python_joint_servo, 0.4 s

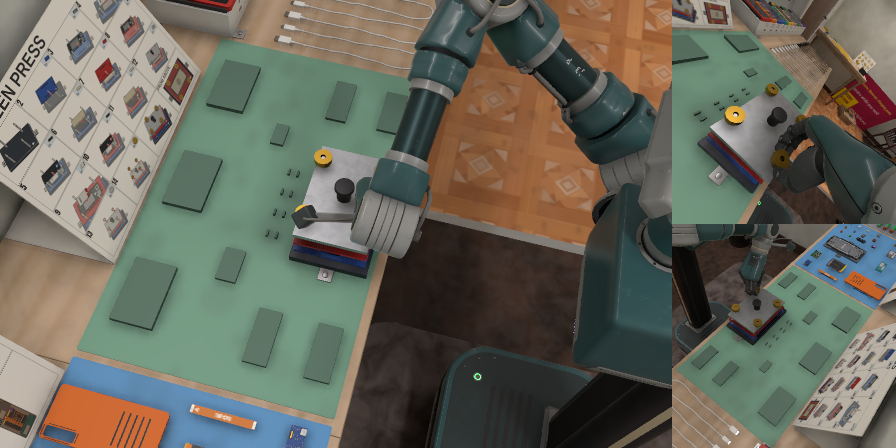R joints 125 14 -116 113 -72 100 -16, 424 -42 87, -1 0 -100, 20 -98 0, 20, tips 12 28 124, 25 63 125, 6 63 125, -10 41 57, -22 41 52. Torso joints 589. Base. Camera 351 498 1051, 11 -48 -87, -97 -26 2
arm.servo_j([2.186, 0.249, -2.031, 1.964, -1.262, 1.744, -0.287])
arm.gripper.move(0.020)
arm.move_thumb(0.012, 0.028, 0.124)
arm.move_index(0.025, 0.063, 0.125)
arm.move_middle(0.006, 0.063, 0.125)
arm.move_ring(-0.010, 0.041, 0.057)
arm.move_little(-0.022, 0.041, 0.052)
torso.move(0.589)
base.move(0.000, 0.000, 0.000)

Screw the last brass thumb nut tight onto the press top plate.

arm.servo_j([2.139, 0.220, -2.117, 1.682, -0.830, 1.785, 0.291])
arm.gripper.move(0.006)
arm.move_thumb(0.017, 0.042, 0.121)
arm.move_index(0.023, 0.057, 0.123)
arm.move_middle(0.006, 0.058, 0.123)
arm.move_ring(-0.010, 0.043, 0.055)
arm.move_little(-0.022, 0.042, 0.051)
